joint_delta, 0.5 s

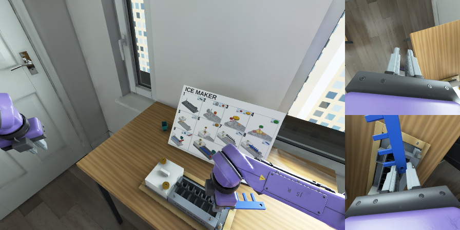R joints 76 27 100 114 38 122 115, 392 -22 102, 0 0 -100, -95 -32 0, 21. L joints 134 121 78 129 10 146 -7, 310 551 229, 23 29 -93, 78 -62 0, 17. Torso joints 693. Base. Camera 131 30 640, 73 27 -63, 34 -94 0

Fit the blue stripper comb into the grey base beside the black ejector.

R495233517278421556791479 B500500500
